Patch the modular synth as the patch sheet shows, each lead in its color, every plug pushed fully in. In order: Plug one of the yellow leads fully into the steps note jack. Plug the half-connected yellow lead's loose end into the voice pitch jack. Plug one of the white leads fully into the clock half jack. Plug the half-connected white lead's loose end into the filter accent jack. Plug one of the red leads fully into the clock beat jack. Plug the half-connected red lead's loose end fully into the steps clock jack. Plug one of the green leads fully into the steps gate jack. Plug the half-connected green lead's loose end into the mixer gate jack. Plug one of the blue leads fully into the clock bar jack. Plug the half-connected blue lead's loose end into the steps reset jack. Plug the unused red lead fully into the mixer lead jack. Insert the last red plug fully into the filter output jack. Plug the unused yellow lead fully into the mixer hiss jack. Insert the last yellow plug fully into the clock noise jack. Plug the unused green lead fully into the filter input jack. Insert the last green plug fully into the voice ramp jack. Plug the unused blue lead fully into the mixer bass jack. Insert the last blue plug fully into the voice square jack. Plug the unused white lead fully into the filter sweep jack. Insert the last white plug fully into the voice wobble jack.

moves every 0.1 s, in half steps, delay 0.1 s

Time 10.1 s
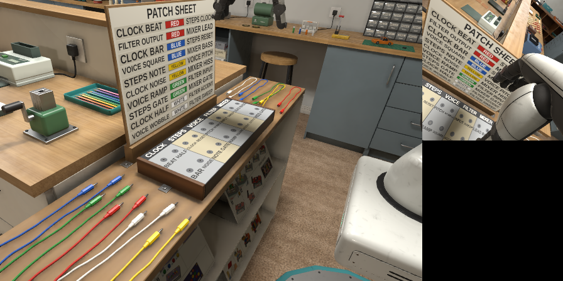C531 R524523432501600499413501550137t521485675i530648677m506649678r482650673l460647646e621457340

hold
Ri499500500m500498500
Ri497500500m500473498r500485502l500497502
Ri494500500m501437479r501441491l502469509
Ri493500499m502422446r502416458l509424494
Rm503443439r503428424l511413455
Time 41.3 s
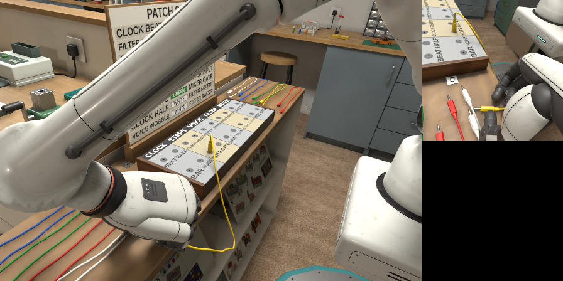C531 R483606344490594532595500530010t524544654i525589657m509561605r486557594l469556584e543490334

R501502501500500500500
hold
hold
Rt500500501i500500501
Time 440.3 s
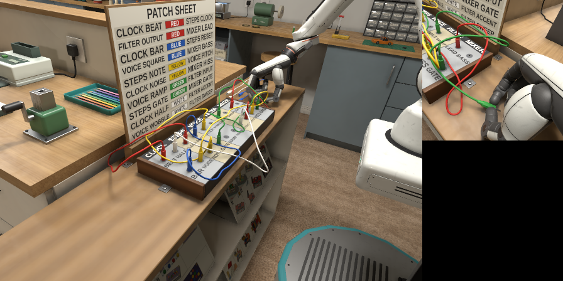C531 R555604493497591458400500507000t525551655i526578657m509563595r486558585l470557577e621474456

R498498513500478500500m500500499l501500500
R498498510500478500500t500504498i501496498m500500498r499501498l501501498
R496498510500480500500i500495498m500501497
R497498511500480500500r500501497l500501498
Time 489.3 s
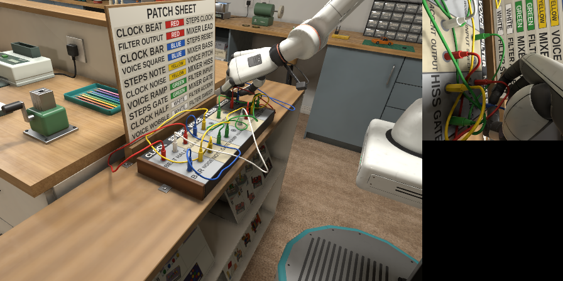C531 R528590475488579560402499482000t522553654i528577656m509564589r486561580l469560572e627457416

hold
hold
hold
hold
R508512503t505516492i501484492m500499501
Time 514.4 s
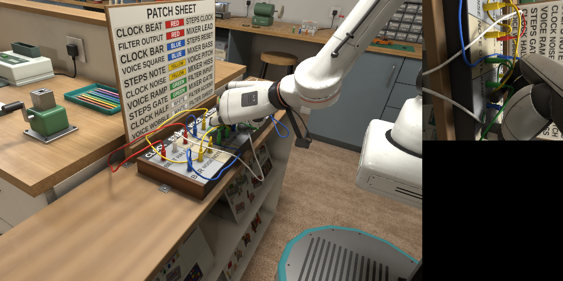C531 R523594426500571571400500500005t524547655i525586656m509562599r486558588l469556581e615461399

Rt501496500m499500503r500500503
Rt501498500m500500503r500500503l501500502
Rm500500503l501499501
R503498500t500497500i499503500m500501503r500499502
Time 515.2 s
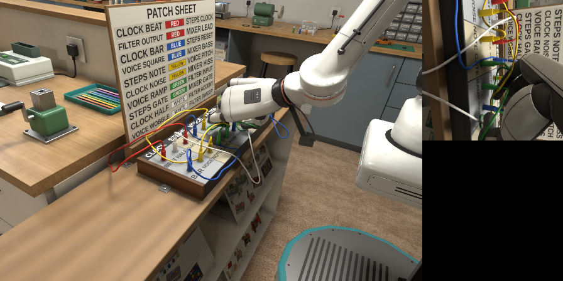C531 R523590423496571570400497497016t524540654i524593657m509562605r486557594l470555584e619459400

R504450487496496510500t500501500
R503444489496498510500
R500452492501504496500t500502500
R496464493506510483500i500499500
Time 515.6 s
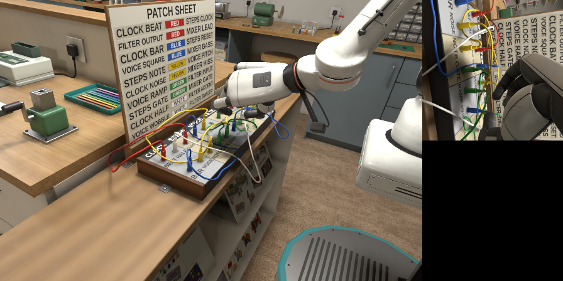C531 R524580421491572569400491495015t525541654i524592657m509562605r486557594l470555584e628457402

R497482494505508485500
Rt500501500
R501500501
hold
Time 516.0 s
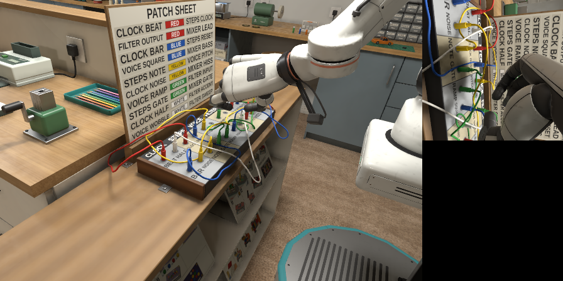C531 R523577420500570571400500500013t525542655i524592657m509562605r486557594l470555584e629457402

R500498503497502500500t500502500i501497500
R503492511493506501500t500504500i501495500
R502488523487512504500i501495500
R502482534480518505500t500503500i500495500
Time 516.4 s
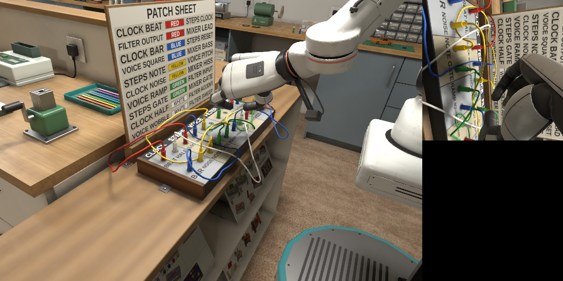C531 R523576421502573569400500503009t525545655i525588657m509562605r486557594l470555584e629457402

R503480541476520504500t500502500
R506482544474522505500t500502500
R505482545473524507500t500499500i500499499
R503486547473524509500t500501499i501496498m500500499r500500498l500500499
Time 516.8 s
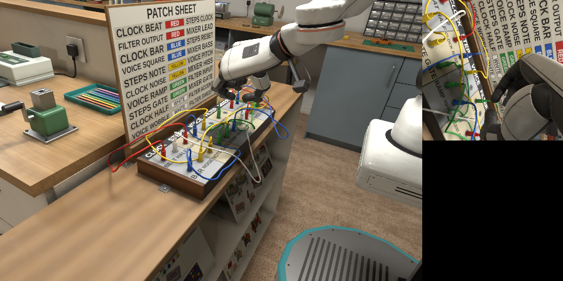C531 R524573430510586550402498522005t525547655i525585657m509562605r486557594l470555584e636456406

R505490548473524509500t500501500i500499500m500500501r500501500l500500501
R506492547476522509500t500502499i500498499m500499500l500501500
R506492547476522509500t500505499i500496499m500500497r500501497l500501497
R506496547476522509500t500501500i500501500m500500501r500499500l501500500
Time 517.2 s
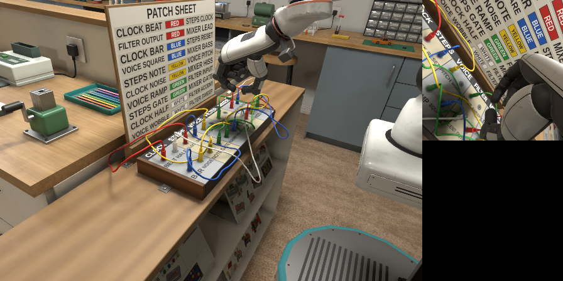C531 R525572438511594532407498537003t525548654i526583656m509561605r486558594l470556585e638456407

R508496548476524512500r500499501
R509498550477524514500m500500503l500500502
R509496550478524515500l500500501
R510498548480524517500
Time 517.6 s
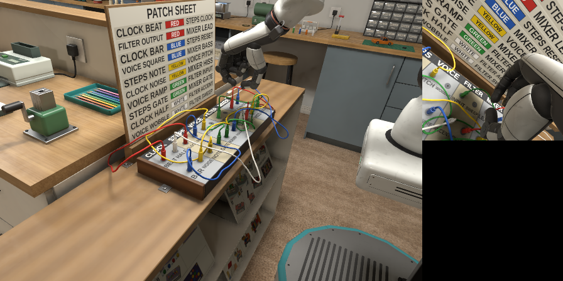C531 R526572447506599512416499554002t525549654i526584656m509562606r486557594l470556585e640455407

R510498548480524517500
R512498550480524517500
R512498550481524518500
R512498550483524519500
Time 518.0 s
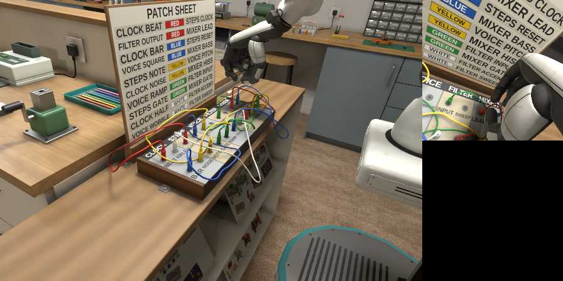C531 R527572457494600495427499569003t525549654i526584656m509562606r486557594l470555585e641455408

R512498550484526521500
R512500550487526521500
R515500550488526520500
R514498553488526520500
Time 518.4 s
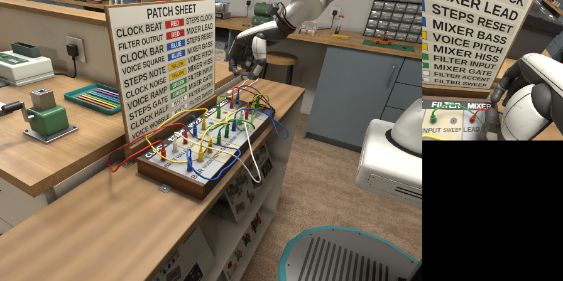C531 R528572467477596486442498582003t525549654i526584656m509562606r486557594l470555585e641455408

R514498553490528521500
R514500553490528521500
R516500554493528521500
R517500556494528520500
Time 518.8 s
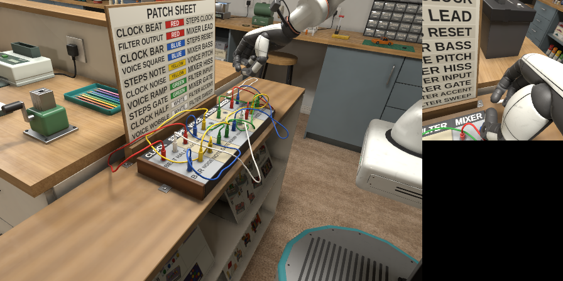C531 R529572478458590484461498592003t525549654i526584656m509562606r486557594l470555585e640456410

R517504558495530518500
R517518561495532518500
R516532563497534514500
R513542563496534510500
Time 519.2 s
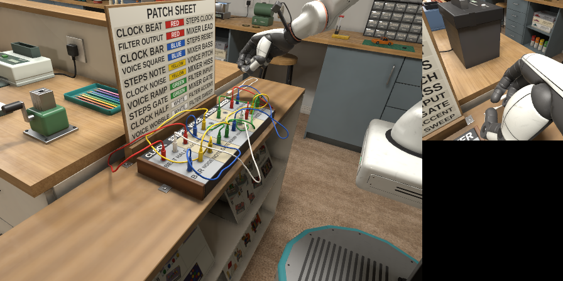C531 R531574490443582491483499599003t525549654i526584656m509562606r486557594l470555585e637456413

R513544563497534508500
R511534561501536510500
R512520558504536510500
R510512557507536507500
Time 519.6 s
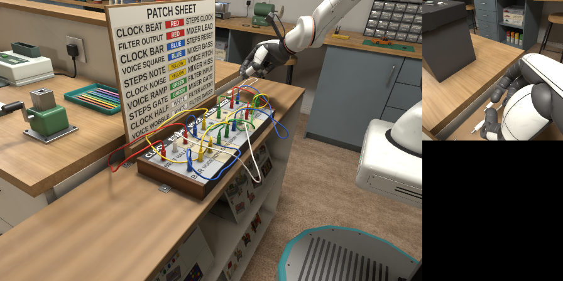C531 R533582505436577505509501600003t525549654i526584656m509562606r486557594l470555585e628458421

R507512557507536504500
R503534547504530499500
R501554535500522494500
R500558520496512493500
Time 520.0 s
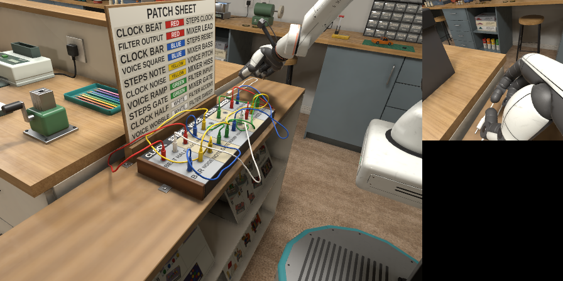C531 R535588517438575522532499595003t525549654i526584656m509562606r486557594l470555585e619462428

R499544504495500491500
R499524499
hold
hold
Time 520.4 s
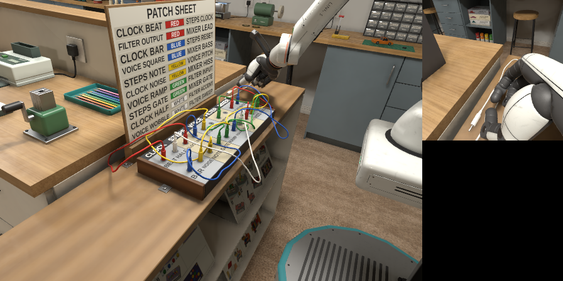C531 R535596519442579521534500594003t525549654i526584656m509562606r486557594l470555585e612466433

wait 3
R501498499
R500498497
hold
R501498499
hold
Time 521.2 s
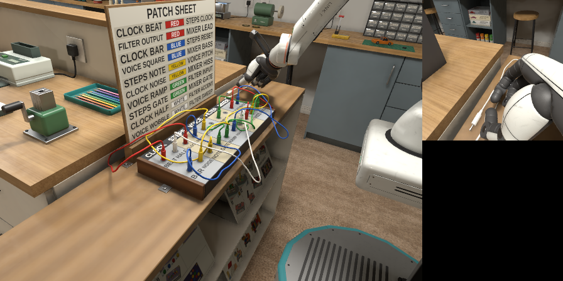C531 R535596519442579521534500594003t525549654i526584656m509562606r486557594l470555585e612466433

hold
R482508504
R462518509501500501500
R455524510
R455524510501500501500
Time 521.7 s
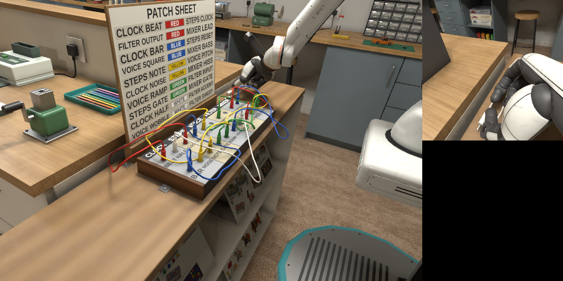C531 R529599520442578521534500594003t525549654i526584656m509562606r486557594l470555585e609468435

R469524508
R486524503500500500500
R501520496499500499500
R514516492497500497500
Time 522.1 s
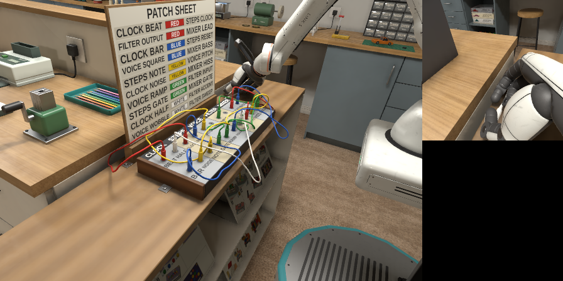C531 R523604522442578521534500594003t525549654i526584656m509562606r486557594l470555585e602473439

R526508486
R533504482497502497500t498500501
R536504480
R534502478499500496500t497499501
